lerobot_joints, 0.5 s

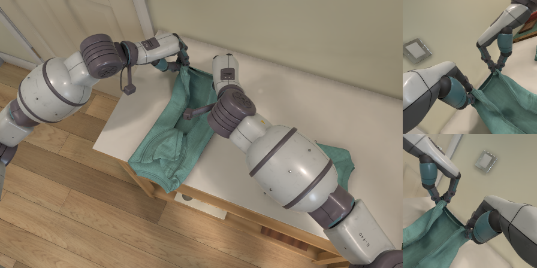R joints 116 41 -78 111 39 -61 57, 839 -15 923, 34 13 -93, 87 33 36, 0, tips 21 46 154, 30 64 155, 6 60 154. L joints 90 43 -41 108 55 -61 16, 845 122 924, 31 -20 -93, -78 50 -37, 0, tips 22 -49 153, 31 -66 155, 6 -59 154. Torso joints 281. Base. Camera 360 -210 1743, 34 21 -92, 40 -91 -6
{"right_j1.pos": 116.4, "right_j2.pos": 40.6, "right_j3.pos": -77.9, "right_j4.pos": 110.6, "right_j5.pos": 38.8, "right_j6.pos": -60.7, "right_j7.pos": 57.3, "right_grip.pos": 0, "right_thumb_x.pos": 20.8, "right_thumb_y.pos": 46.0, "right_thumb_z.pos": 153.8, "right_index_x.pos": 29.8, "right_index_y.pos": 63.5, "right_index_z.pos": 155.2, "right_middle_x.pos": 5.6, "right_middle_y.pos": 60.1, "right_middle_z.pos": 153.5, "left_j1.pos": 90.2, "left_j2.pos": 43.0, "left_j3.pos": -41.2, "left_j4.pos": 107.8, "left_j5.pos": 54.7, "left_j6.pos": -60.6, "left_j7.pos": 16.3, "left_grip.pos": 0, "left_thumb_x.pos": 22.1, "left_thumb_y.pos": -48.8, "left_thumb_z.pos": 153.1, "left_index_x.pos": 31.1, "left_index_y.pos": -66.1, "left_index_z.pos": 155.3, "left_middle_x.pos": 6.0, "left_middle_y.pos": -59.1, "left_middle_z.pos": 153.8, "t1.pos": 281.3, "forward.pos": 0.0, "left.pos": 0.0, "turn_left.pos": 0.0}

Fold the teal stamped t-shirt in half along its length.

{"right_j1.pos": 116.7, "right_j2.pos": 41.2, "right_j3.pos": -78.4, "right_j4.pos": 111.7, "right_j5.pos": 37.7, "right_j6.pos": -60.5, "right_j7.pos": 58.7, "right_grip.pos": 0, "right_thumb_x.pos": 25.4, "right_thumb_y.pos": 82.0, "right_thumb_z.pos": 137.9, "right_index_x.pos": 28.3, "right_index_y.pos": 38.0, "right_index_z.pos": 143.4, "right_middle_x.pos": 6.6, "right_middle_y.pos": 51.3, "right_middle_z.pos": 148.9, "left_j1.pos": 89.3, "left_j2.pos": 43.5, "left_j3.pos": -40.7, "left_j4.pos": 109.0, "left_j5.pos": 54.1, "left_j6.pos": -59.8, "left_j7.pos": 17.0, "left_grip.pos": 0, "left_thumb_x.pos": 25.9, "left_thumb_y.pos": -82.5, "left_thumb_z.pos": 137.6, "left_index_x.pos": 28.1, "left_index_y.pos": -42.8, "left_index_z.pos": 144.2, "left_middle_x.pos": 6.7, "left_middle_y.pos": -49.0, "left_middle_z.pos": 147.7, "t1.pos": 281.5, "forward.pos": 0.0, "left.pos": 0.0, "turn_left.pos": 0.0}
